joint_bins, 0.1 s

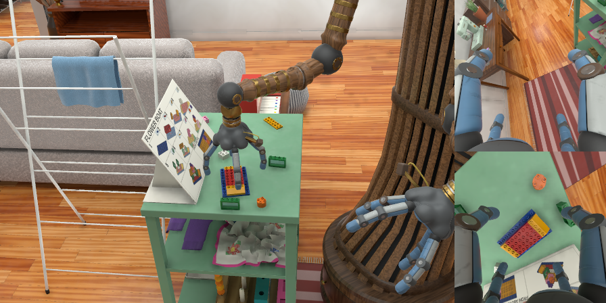R joints -3 14 -6 83 1 -97 30, 629 -175 849, 1 1 -100, 93 -36 0, 170, tips 0 -94 179, 95 0 179, 0 95 180, -95 0 179. L joints 20 3 28 109 43 -90 36, 589 491 1042, 71 -27 -65, -29 -95 8, 195, tips 0 110 179, 110 0 179, 0 -110 179, -110 0 179. Torso joints 566. Base. Camera 1195 1073 1869, -33 -75 -57, -90 44 -7

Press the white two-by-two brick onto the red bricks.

131 126 129 131 127 127 124 206 128 130 129 126 128 129 128 126 129 130 128 129 128 128 128 128 128 128 128 255 128 128 128 128 128 128 128 128 128 128 128 128 128 128 128 128
